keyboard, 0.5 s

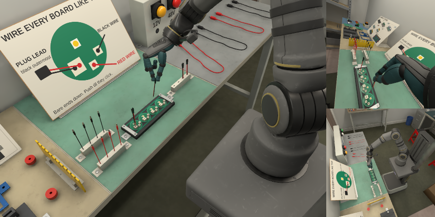R -47 495 588, -5 92 -39, -100 -7 -5, 0, tips 13 31 106, 14 44 106, 6 38 54. Base. Camera 635, -3 73 68, 100 4 0

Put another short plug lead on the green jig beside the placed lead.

> a14 s21 k6 e29 l3
